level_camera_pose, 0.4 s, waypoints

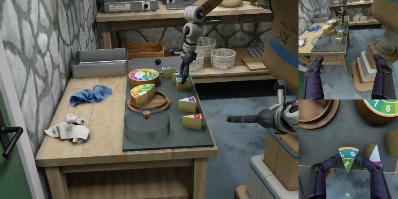R 129 642 1387, -20 98 -2, -8 0 100, 33, tips 0 -25 146, 0 25 146. L 269 459 725, -10 51 85, 99 4 10, 126, tips 0 75 146, 0 -74 147. Base. Camera 707, -2 47 88, 100 4 0
R532661597480598498492500600033t500500500i500500500 L567615431490551585599504510126t500500500i500500500 B500500500

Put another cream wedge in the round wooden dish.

R532648597480598499495500600017t500506499i500491498
